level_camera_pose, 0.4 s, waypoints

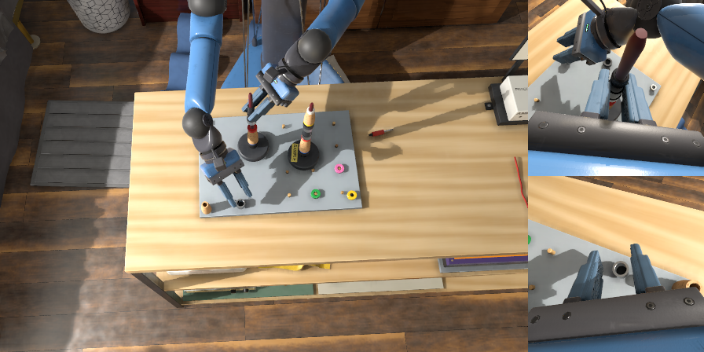R -69 1219 428, 44 64 -63, -82 0 -57, 38. L -35 1074 597, -65 64 -40, -52 0 85, 20. Base. Camera 1290, 0 93 37, 100 0 0
R483805357544564437418500443038 L491769399435564460448500585020 B500500500

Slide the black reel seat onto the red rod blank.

R483813357544564437418500443038 L491776399435565460448500585000
